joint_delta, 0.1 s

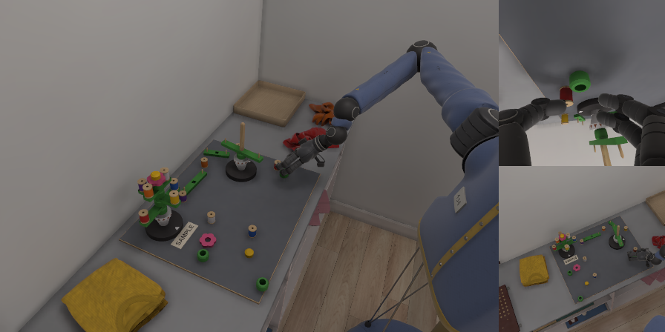R joints 107 88 -126 138 -41 -46 49, 612 -462 62, 68 -6 -73, 26 95 16, 48, tips 0 -35 158, 15 35 160, -15 35 161. Torso joints 623. Base. Camera 594 651 987, 10 -75 -65, -98 -17 4

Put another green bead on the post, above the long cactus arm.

R495498498498509497495501t500500500i500500500m500500500 B500500500
